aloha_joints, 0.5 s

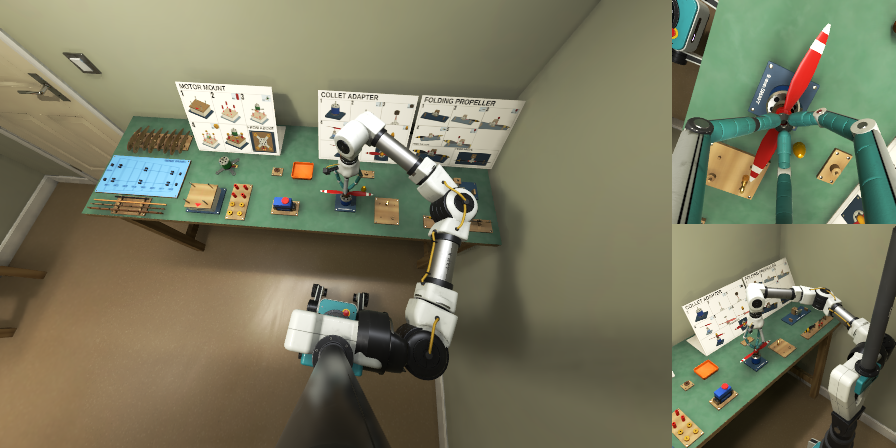R joints 98 15 -81 76 -90 100 -120, 567 47 127, 1 0 -100, 100 1 1, 11, tips 0 -11 198, 11 6 199, -11 7 199. Torso joints 303. Base. Camera 97 6 942, 35 7 -93, 17 -98 0
[1.702, 0.270, -1.418, 1.329, -1.568, 1.743, -2.090, 0.06, 0.000, -0.011, 0.198, 0.011, 0.006, 0.199, -0.011, 0.007, 0.199, 0.303, 0.000, 0.000, 0.000]

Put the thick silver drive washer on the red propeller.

[1.682, 0.276, -1.428, 1.341, -1.581, 1.723, -2.086, 0.00, 0.000, -0.002, 0.196, -0.001, -0.001, 0.194, 0.000, 0.000, 0.195, 0.303, 0.000, 0.000, 0.000]
